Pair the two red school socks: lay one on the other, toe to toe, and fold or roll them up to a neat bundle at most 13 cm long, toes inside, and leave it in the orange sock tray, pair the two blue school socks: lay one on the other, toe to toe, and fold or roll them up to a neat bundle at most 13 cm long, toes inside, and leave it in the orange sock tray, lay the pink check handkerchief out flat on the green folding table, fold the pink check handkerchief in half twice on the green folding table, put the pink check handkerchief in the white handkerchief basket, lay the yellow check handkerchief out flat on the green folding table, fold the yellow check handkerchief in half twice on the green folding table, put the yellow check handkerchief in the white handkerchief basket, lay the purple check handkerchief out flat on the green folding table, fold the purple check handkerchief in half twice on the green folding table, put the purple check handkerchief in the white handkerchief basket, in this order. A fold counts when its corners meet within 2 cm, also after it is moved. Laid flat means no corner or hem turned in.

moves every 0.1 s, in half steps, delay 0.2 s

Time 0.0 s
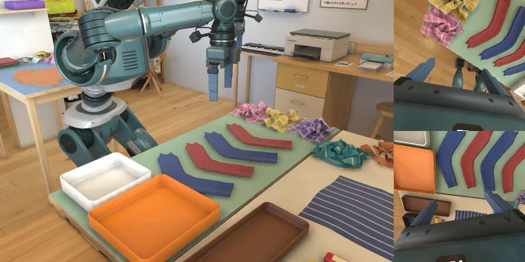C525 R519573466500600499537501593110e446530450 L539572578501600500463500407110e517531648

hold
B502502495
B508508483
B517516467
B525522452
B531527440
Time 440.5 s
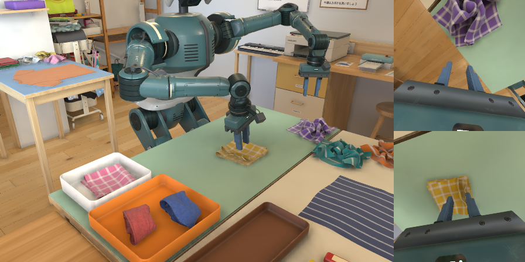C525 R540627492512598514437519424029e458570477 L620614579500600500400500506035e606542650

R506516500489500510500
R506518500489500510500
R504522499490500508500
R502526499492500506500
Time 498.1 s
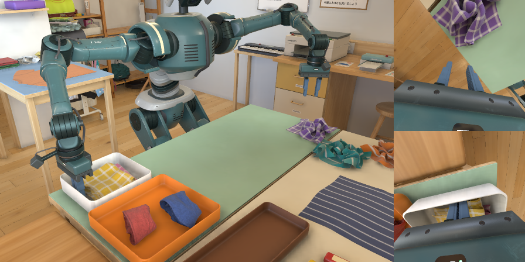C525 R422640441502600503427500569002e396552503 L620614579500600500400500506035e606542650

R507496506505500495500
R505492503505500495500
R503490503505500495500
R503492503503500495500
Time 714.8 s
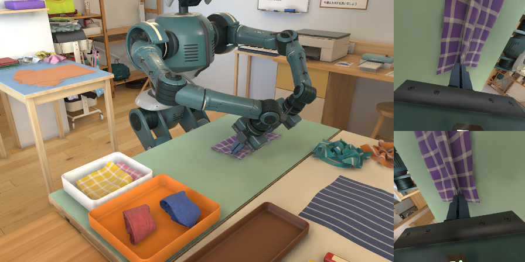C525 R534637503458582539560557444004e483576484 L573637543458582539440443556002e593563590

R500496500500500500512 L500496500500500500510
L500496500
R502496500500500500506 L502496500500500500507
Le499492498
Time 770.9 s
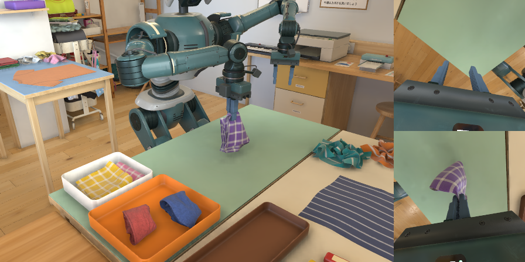C525 R530606498500600500564500423003e459559477 L590602580500600500403500523049e602529651

hold
hold
hold
hold
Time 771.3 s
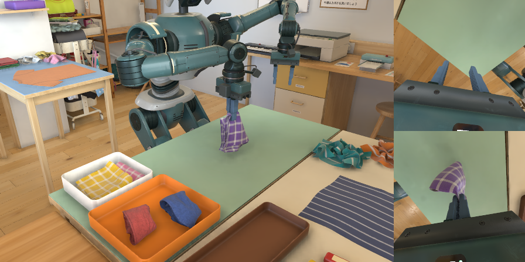C525 R530606498500600500564500424003e458559477 L590602580500600500403500523049e602529651

hold
hold
hold
hold
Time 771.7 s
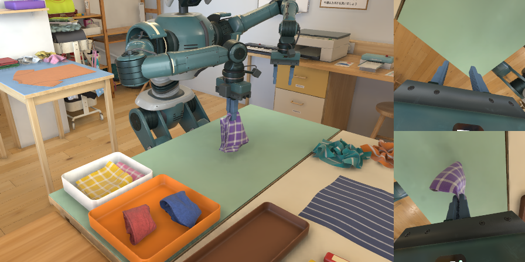C525 R530606498500600500564500424003e458559477 L590602580500600500403500523049e602529651

hold
hold
hold
hold
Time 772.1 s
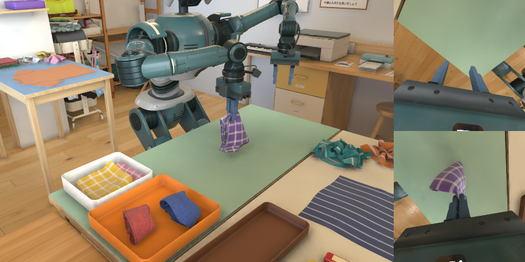C525 R530606498500600500564500424003e458559477 L590602580500600500403500523049e602529651

hold
hold
hold
hold
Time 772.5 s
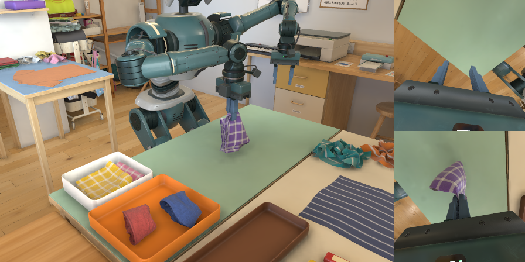C525 R530606498500600500564500424003e458559477 L590602580500600500403500523049e602529651

hold
hold
hold
hold
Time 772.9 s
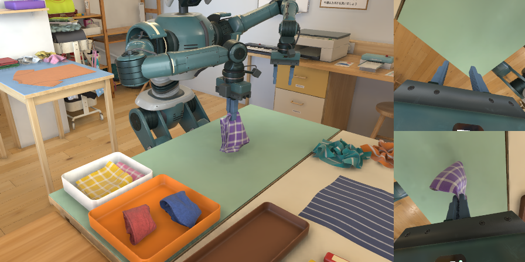C525 R530606498500600500564500424003e458559477 L590602580500600500403500523049e602529651

hold
hold
R493496494500502500500
R486492490500506500500
R481488485500508500500
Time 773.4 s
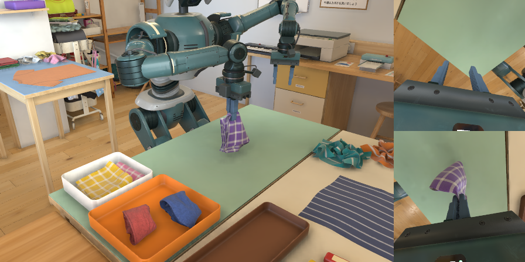C525 R530606498500600500564500424003e458559477 L590602580500600500403500523049e602529651

R478486482500508500500
R474484481500508500500
R470484480500510500500e465486501
R465484475500512500500
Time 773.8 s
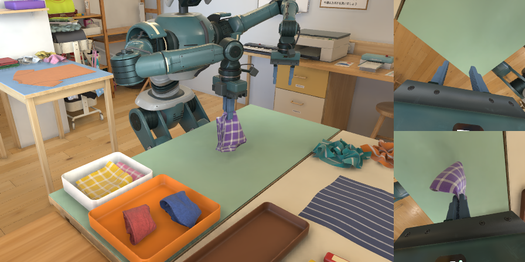C525 R527603495500600500561500420003e454558477 L590602580500600500403500523049e602529651

R461482474501512502500
R458482471501514502500
R454482468500516500500
R449486466500516500500
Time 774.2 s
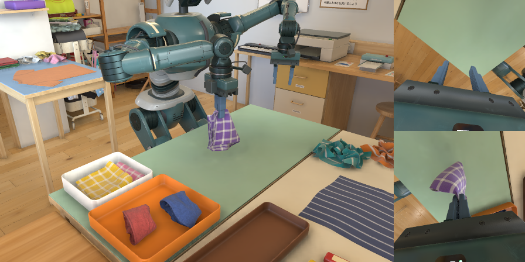C525 R519600490500600500554500416003e446556477 L590602580500600500403500523049e602529651

R447488466500518500500
R447490466500520500500
R445490465500522502500
R443492465500522502500
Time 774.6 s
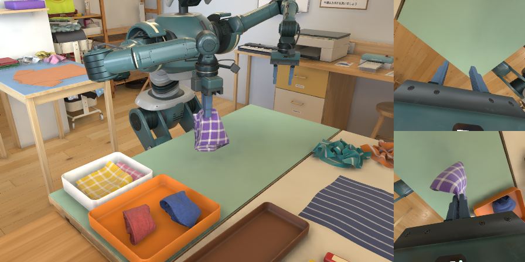C525 R508597482500600500543500410003e434556479 L590602580500600500403500523049e602529651

R443492465500522500500
R442492467500520500500
R442494469500520500500
R440496466500522502500
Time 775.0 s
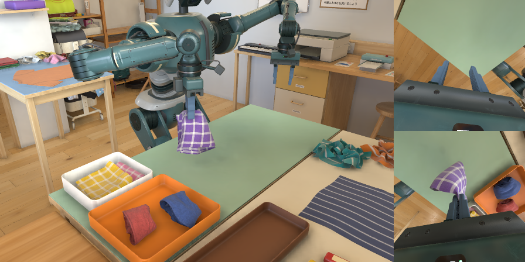C525 R496595475500600500528500404003e423557483 L590602580500600500403500523049e602529651

R440496466500522502500
R442496467500522500500
R442498469498522500500
R440500468498520501500
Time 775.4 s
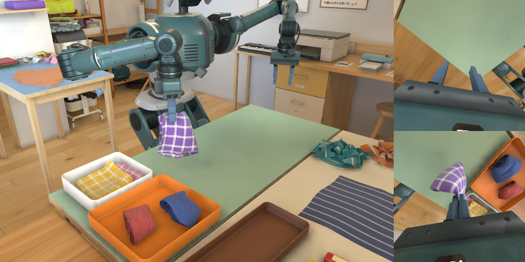C525 R485594469500600500514500401003e413558488 L590602580500600500403500523049e602529651

R440500466500520502500
R442500467500520500500
R442500469500520500500
R440500468500520500500
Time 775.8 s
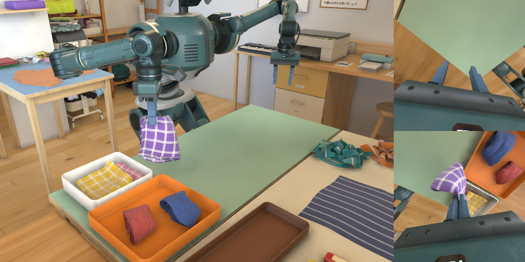C525 R470593461499600500496500400003e406558493 L590602580500600500403500523049e602529651

R440500468500522500500
R440500468500522500500
R442500469500520502500
R440500468498520501500
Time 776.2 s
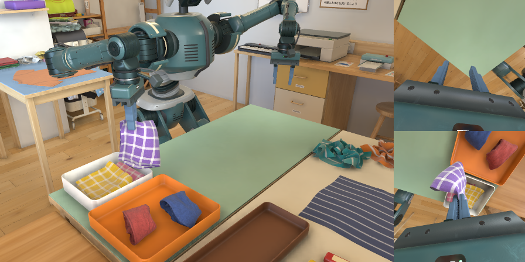C525 R457593454500600500481500402003e400559498 L590602580500600500403500523049e602529651

R440500468498520501500e486506513
R440502468500520500500e489506510
R442502469500520500500e492504506
R440500468500520500500e493500504
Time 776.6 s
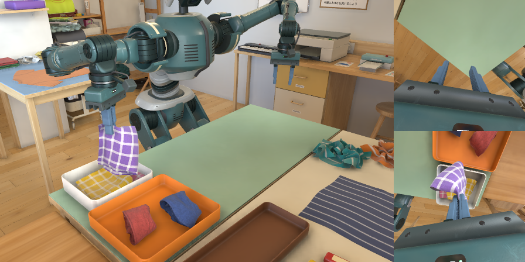C525 R445593447500600500466500406003e397559501 L590602580500600500403500523049e602530652

R442500469500520502500e495500503
R444502469500520502500e498500500
R448502470500520500500e500502498
R452504471498518500500
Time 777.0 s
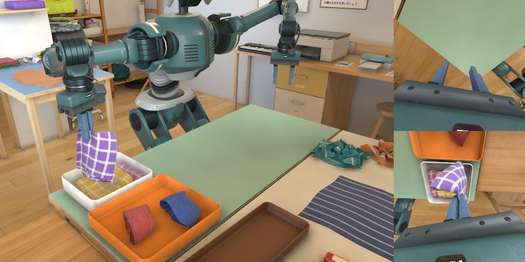C525 R432594440500600500452500412003e396559502 L590602580500600500403500523049e602530652

R457508475498516501500
R462512478500514502500
R466514479500514502500
R471514482500512500500
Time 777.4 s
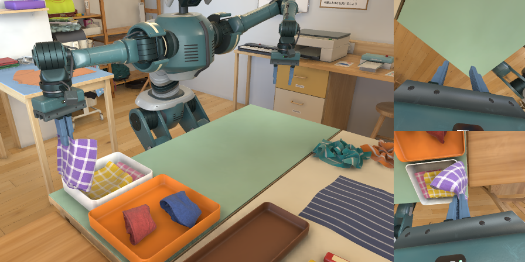C525 R422594434500600500442500418003e396559502 L590602580500600500403500523049e602530652

R475512485500510500500
R479510486500508500500
R482508489500508500500
R489506493
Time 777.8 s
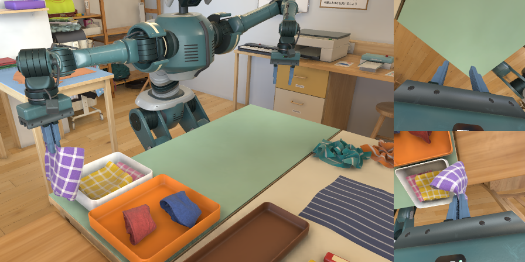C525 R415597430500600500435500424003e397559501 L590602580500600500403500523049e602530652

hold
hold
hold
hold
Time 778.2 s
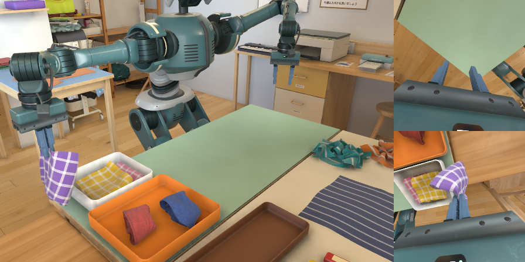C525 R412599428500600501431500427003e398559500 L590602580500600500403500523049e602530652

hold
hold
hold
hold
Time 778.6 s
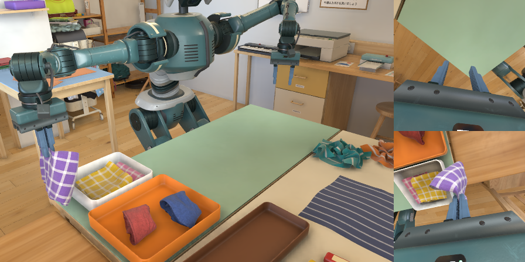C525 R412599428500600501431500427003e398559500 L590602580500600500403500523049e602530652

hold
hold
hold
hold
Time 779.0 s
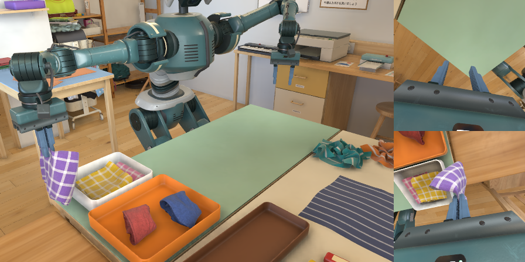C525 R412599428500600501431500427003e398559500 L590602580500600500403500523049e602530651

hold
hold
hold
hold
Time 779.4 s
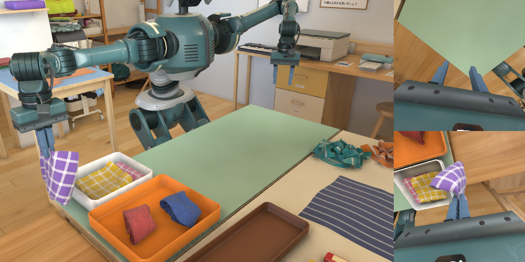C525 R412599428500600501431500427003e398559500 L590602580500600500403500523049e602530651

hold
hold
hold
hold
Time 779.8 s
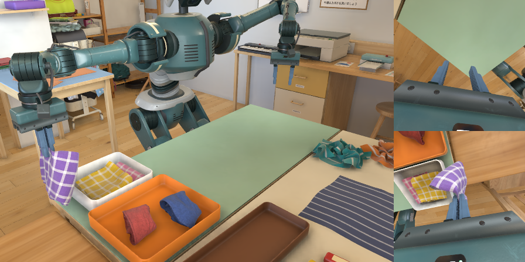C525 R412599428500600501431500427003e398559500 L590602580500600500403500523049e602530651

R500504500
R500510500
R500514502
R500518502
R501520502
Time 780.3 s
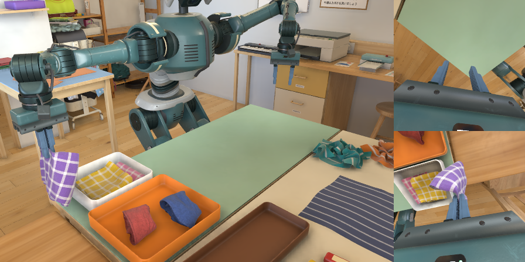C525 R412600428500600501431500427003e398559500 L590602580500600500403500523049e602530652

R501522502
R503522503
R503522503
R503520505
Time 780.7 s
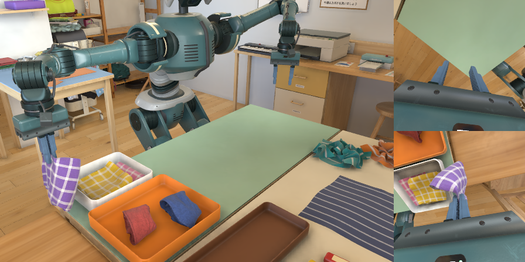C525 R413604429500600501432500427003e397559501 L590602580500600500403500523049e602530652

R503516505
R506514508
R508512508
R512510511
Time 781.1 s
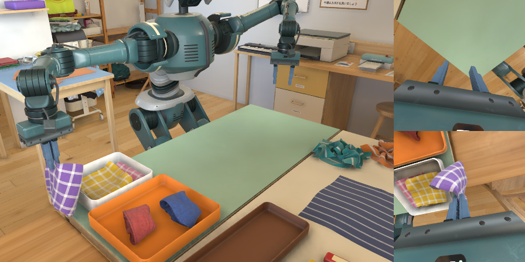C525 R413609429500600501432500427003e396559502 L590602580500600500403500523049e602530652

R515508516
R516506518
R518506519e489506510
R518508517e489506510
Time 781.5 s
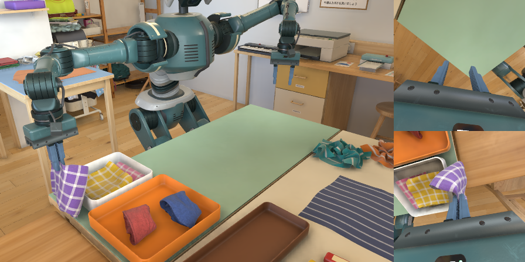C525 R416611432500600500431500427003e395559504 L590602580500600500403500523049e602530652

R516508517e489502510
R516506517498500500500e491500510
R516508517498500501500e489500510
R515508516497500503500e491500510
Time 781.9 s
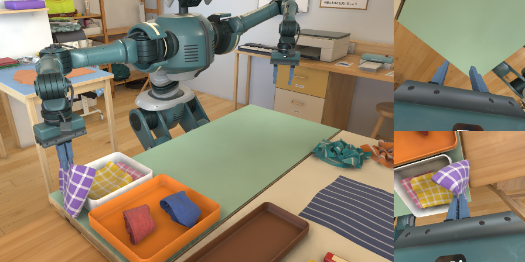C525 R419612435500600500431500427003e393560506 L590602580500600500403500523049e602530652

R513510516e492500508
R515510516498500501500e492500508
R515508516498500501500e494500507
R515508516497502503500e492500506
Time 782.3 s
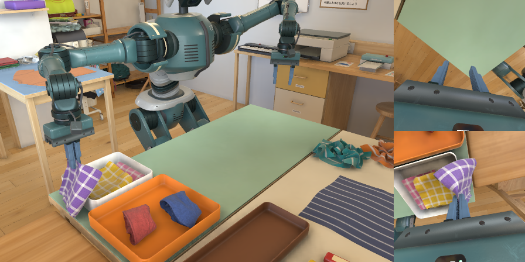C525 R423614439498600498432497427003e391560508 L590602580500600500403500523049e602530652

R515510516e495500505
R515510514497500503500e495500505
R513510514e495500505
R515512514498500501500e495500505
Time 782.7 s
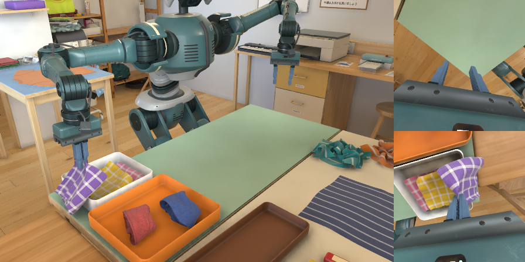C525 R426616443496600496431495428003e390560510 L590602580500600500403500523049e602530652

R515512514497500503500e495498505
R513512516497500503500e495498505
R513512516497500503500e495500505
R513512514
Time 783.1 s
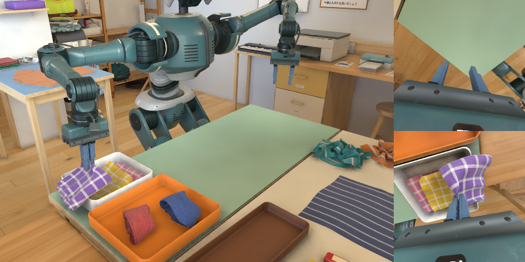C525 R429619446494600494432491428003e389560511 L590602580500600500403500523049e602530652

R513514514497500503500
R513514514
R513514516497500503500
R513512514495500503500
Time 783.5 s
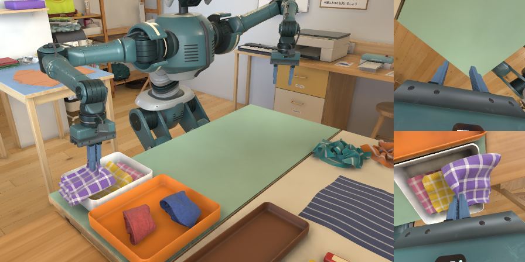C525 R432622449492599492432488428003e389560512 L590602580500600500403500523049e602530651

R515512514495500503500
R515514514497500503500
R513514514497500503500
R513514514497500503500
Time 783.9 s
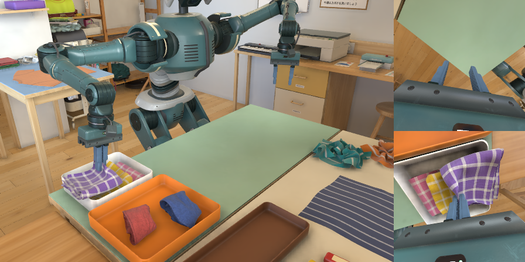C525 R435624452489599489432484428003e389559512 L590602580500600500403500523049e602530652

R513514514495500503500
R513514514495500503500
R513514516497500503500
R511514513497500503500
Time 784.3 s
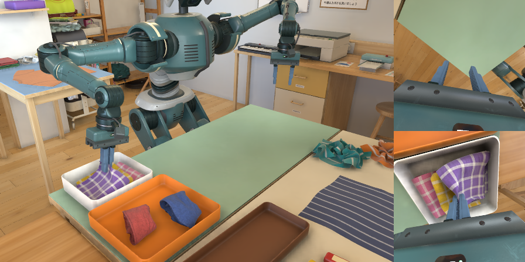C525 R438628455487598486433481429003e389559511 L590602580500600500403500523049e602530652

R512512511
R510510511498500501500
R508510510
R506508508500500502500
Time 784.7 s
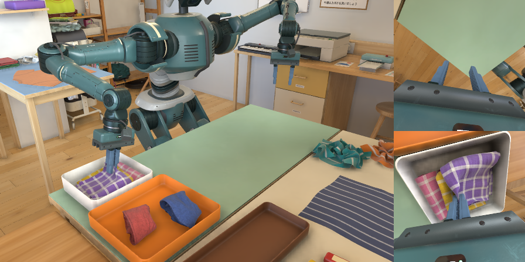C525 R440631458485598484433478429003e390559511 L590602580500600500403500523049e602530652

R505506505500500502500
R503504503
hold
hold
